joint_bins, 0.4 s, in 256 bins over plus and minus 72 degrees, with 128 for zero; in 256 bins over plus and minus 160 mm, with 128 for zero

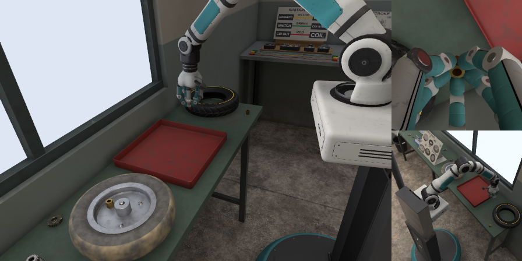R joints 24 45 90 0 41 -15, 619 -252 118, 7 -3 -100, 98 -16 7, 14, tips 0 -15 147, 15 -5 145, 9 12 146, -8 12 147, -14 -5 146. Torso joints 755. Base. Camera 289 758 611, 26 -82 -51, -96 -26 -6

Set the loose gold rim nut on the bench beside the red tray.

130 146 114 128 131 151 0 129 130 127 127 129 126 127 126 127 129 126 126 130 129 126 128 128 128 128
